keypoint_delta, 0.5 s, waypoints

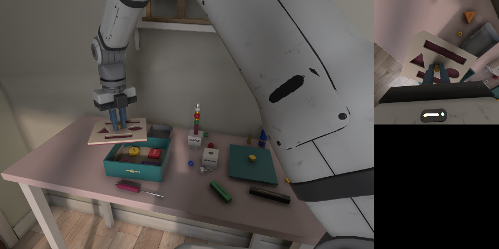R -198 334 559, -1 100 0, 75 0 66, 14. Base. Camera 468, 2 50 87, 100 -4 0

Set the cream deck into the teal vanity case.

R545533493498500511501500490 B500500500
